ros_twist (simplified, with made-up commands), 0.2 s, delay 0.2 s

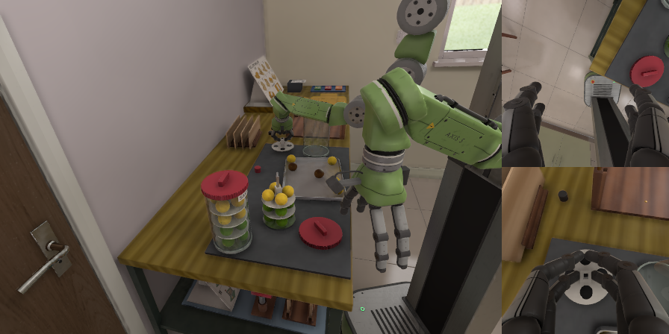R 380 -626 84, -12 -56 -82, -98 21 0, 0, tips 18 -9 145, 18 7 145, -18 15 147, -18 -15 147. L 402 221 245, 0 0 -100, 0 -100 0, 126, tips 18 74 147, 18 -74 147, -18 -74 147, -18 74 147. Base. Camera 646 591 632, -7 -87 -50, -99 13 -8

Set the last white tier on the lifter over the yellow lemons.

right_twist: {linear: {x: 0.045, y: 0.201, z: 0.084}, angular: {x: 0.30, y: -0.03, z: 0.61}}
right_gripper: {position: 0.011}
right_thumb: {thumb_x: 0.000, thumb_y: 0.000, thumb_z: 0.000}
right_index: {index_x: 0.000, index_y: 0.000, index_z: 0.000}
right_middle: {middle_x: 0.000, middle_y: -0.005, middle_z: 0.002}
right_ring: {ring_x: 0.000, ring_y: 0.005, ring_z: 0.001}
left_twist: {linear: {x: 0.000, y: -0.002, z: 0.000}, angular: {x: 0.00, y: 0.00, z: 0.00}}
left_gripper: {position: 0.126}
left_thumb: {thumb_x: 0.000, thumb_y: 0.000, thumb_z: 0.000}
left_index: {index_x: 0.000, index_y: 0.000, index_z: 0.000}
left_middle: {middle_x: 0.000, middle_y: 0.000, middle_z: 0.000}
left_ring: {ring_x: 0.000, ring_y: 0.000, ring_z: 0.000}
cmd_vel: {linear: {x: 0.000, y: 0.000}, angular: {z: 0.00}}
